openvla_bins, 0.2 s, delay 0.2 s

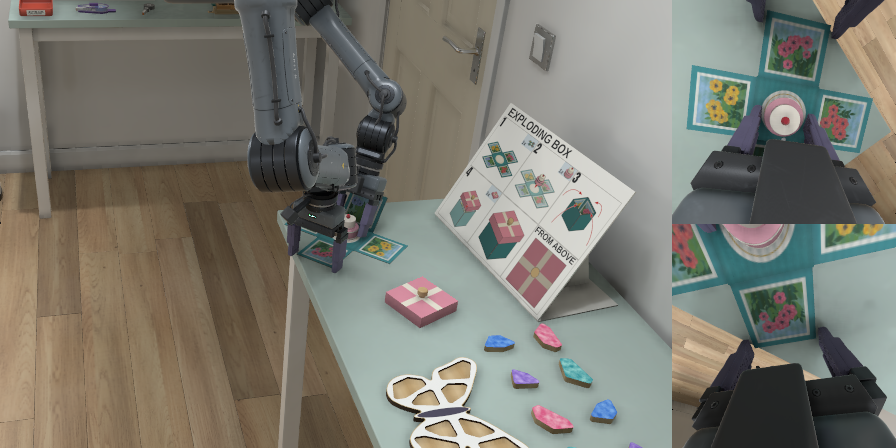R -43 67 1741, -8 86 51, 86 31 -40, 94. L 27 5 1845, -28 95 15, -86 -32 40, 61. Base. Camera 956, 8 -86 -51

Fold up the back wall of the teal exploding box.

128 128 128 128 128 128 239 128 128 128 128 128 128 168 128 128 128
